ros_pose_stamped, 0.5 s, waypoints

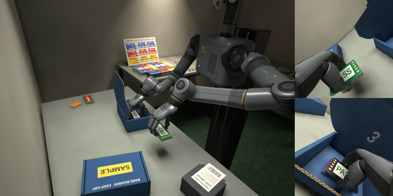R 539 -38 34, 0 0 -100, 99 14 0, 50, tips 16 12 123, 26 79 125, 6 79 125, -15 79 121. L 481 253 138, -1 0 -100, -98 -19 1, 50, tips 16 -12 123, 26 -78 125, 6 -79 125, -15 -79 121. Base. Camera 708 887 644, -22 -86 -46, -97 24 3
right_pose: {position: {x: 0.5388, y: -0.0384, z: 0.0338}, orientation: {x: -0.656, y: -0.755, z: -0.001, w: 0.001}}
right_gripper: {position: 0.0502}
right_thumb: {thumb_x: 0.0162, thumb_y: 0.0125, thumb_z: 0.1234}
right_index: {index_x: 0.0264, index_y: 0.0788, index_z: 0.1248}
right_middle: {middle_x: 0.0056, middle_y: 0.0795, middle_z: 0.1245}
right_ring: {ring_x: -0.0155, ring_y: 0.0795, ring_z: 0.1212}
left_pose: {position: {x: 0.4812, y: 0.2533, z: 0.1383}, orientation: {x: 0.771, y: -0.637, z: -0.005, w: 0.001}}
left_gripper: {position: 0.0500}
left_thumb: {thumb_x: 0.0162, thumb_y: -0.0119, thumb_z: 0.1235}
left_index: {index_x: 0.0264, index_y: -0.0782, index_z: 0.1246}
left_middle: {middle_x: 0.0056, middle_y: -0.0787, middle_z: 0.1246}
left_ring: {ring_x: -0.0154, ring_y: -0.0785, ring_z: 0.1207}
base: {forward: 0.0000, left: 0.0000, turn_left: 0.000}

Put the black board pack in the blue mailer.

right_pose: {position: {x: 0.5387, y: -0.0388, z: 0.0343}, orientation: {x: -0.656, y: -0.755, z: -0.002, w: 0.001}}
right_gripper: {position: 0.0570}
right_thumb: {thumb_x: 0.0161, thumb_y: 0.0087, thumb_z: 0.1235}
right_index: {index_x: 0.0266, index_y: 0.0825, index_z: 0.1248}
right_middle: {middle_x: 0.0056, middle_y: 0.0833, middle_z: 0.1245}
right_ring: {ring_x: -0.0155, ring_y: 0.0835, ring_z: 0.1213}
left_pose: {position: {x: 0.4815, y: 0.2526, z: 0.1384}, orientation: {x: 0.771, y: -0.637, z: -0.005, w: 0.001}}
left_gripper: {position: 0.0355}
left_thumb: {thumb_x: 0.0182, thumb_y: -0.0289, thumb_z: 0.1215}
left_index: {index_x: 0.0255, index_y: -0.0686, index_z: 0.1234}
left_middle: {middle_x: 0.0056, middle_y: -0.0734, middle_z: 0.1236}
left_ring: {ring_x: -0.0154, ring_y: -0.0759, ring_z: 0.1211}
base: {forward: -0.0001, left: 0.0000, turn_left: 0.000}
